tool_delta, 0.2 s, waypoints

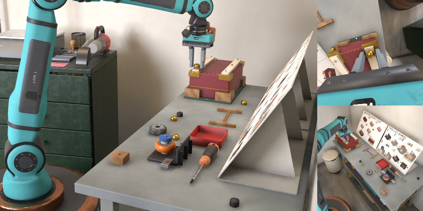R 156 395 1624, 0 100 0, -91 0 41, 33. Camera 1329, 0 33 94, 100 -1 0

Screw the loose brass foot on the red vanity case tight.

R500500500499499429500
